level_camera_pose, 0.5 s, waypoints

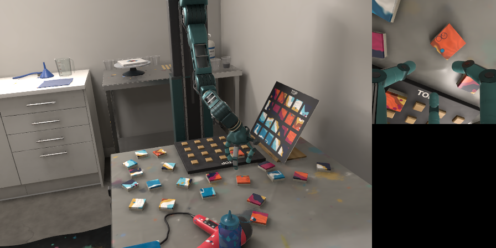R 182 637 1146, 0 100 0, -98 0 -18, 71, tips 0 -44 152, 37 22 152, -38 22 152. Base. Camera 705, -2 37 93, 100 6 0
R545659536500600500402500482071t500500500i500500500m500500500 B500500500

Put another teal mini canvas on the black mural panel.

R545659537500600500402500482071m499500500 B557500502
